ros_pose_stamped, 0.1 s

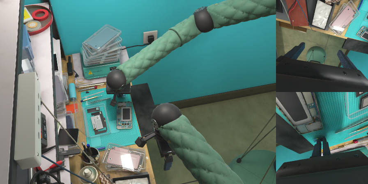R 818 -439 29, -9 -36 -93, 98 -22 -1, 7. L 740 9 241, 0 0 -100, 0 -100 0, 110. Camera 919 433 1136, -14 -61 -78, -98 22 0
right_pose: {position: {x: 0.8179, y: -0.4388, z: 0.0288}, orientation: {x: 0.766, y: 0.615, z: -0.148, w: 0.115}}
right_gripper: {position: 0.0068}
left_pose: {position: {x: 0.7402, y: 0.0092, z: 0.2407}, orientation: {x: -1.000, y: 0.000, z: 0.001, w: 0.001}}
left_gripper: {position: 0.1100}

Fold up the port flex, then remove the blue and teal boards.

right_pose: {position: {x: 0.8177, y: -0.4404, z: 0.0217}, orientation: {x: 0.767, y: 0.613, z: -0.146, w: 0.118}}
right_gripper: {position: 0.0049}
left_pose: {position: {x: 0.7405, y: 0.0095, z: 0.2403}, orientation: {x: -1.000, y: 0.000, z: 0.001, w: 0.001}}
